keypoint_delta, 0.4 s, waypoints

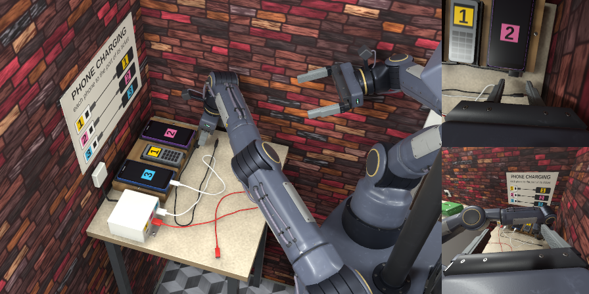R 213 815 929, -96 25 -9, -11 -7 99, 110. L -45 1103 1072, -24 97 6, 26 0 97, 45. Camera 1997, 0 73 68, 100 0 0

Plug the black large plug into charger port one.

R500500500500500500500500500 L493531501498499501500500501
